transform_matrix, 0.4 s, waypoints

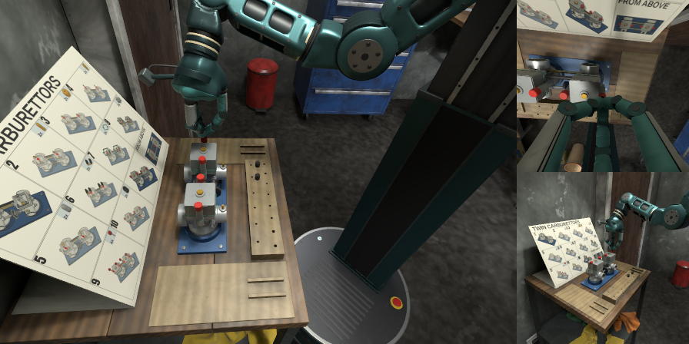R 391 -363 151, 0 -1 -100, -90 -44 1, 0, tips 0 -7 152, 6 3 151, -5 3 151. Base. Camera 657 40 520, -52 -46 -72, -72 69 8
matrix: 0.441 -0.897 -0.004 0.391 -0.897 -0.441 -0.005 -0.363 0.003 0.006 -1.000 0.151; gripper: 0.000; thumb: 0.000 -0.007 0.152; index: 0.006 0.003 0.151; middle: -0.005 0.003 0.151
base: 0.000 0.000 0.000

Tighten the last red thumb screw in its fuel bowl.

matrix: 0.589 -0.808 -0.001 0.392 -0.808 -0.589 -0.001 -0.363 0.001 0.001 -1.000 0.151; thumb: 0.000 -0.003 0.149; index: 0.001 0.000 0.147; middle: 0.001 -0.001 0.147
